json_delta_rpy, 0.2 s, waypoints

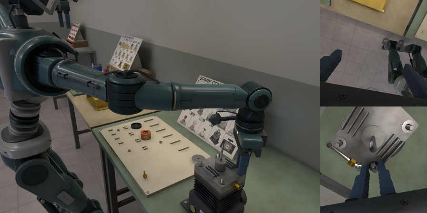R 389 -690 202, 0 0 -100, 70 71 0, 17. L 283 396 512, 0 0 -100, 0 -100 0, 110. Base. Camera -95 -960 605, 55 73 -40, 80 -60 0

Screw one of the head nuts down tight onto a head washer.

{"right": {"position": {"x": 0.1, "y": 0.2, "z": -0.1}, "rotation": {"roll": 0.0, "pitch": -0.1, "yaw": 28.8}}, "left": {"position": {"x": 0.2, "y": -0.1, "z": 0.0}}, "base": {"forward": -0.1, "left": -0.2, "turn_left": 0.0}}
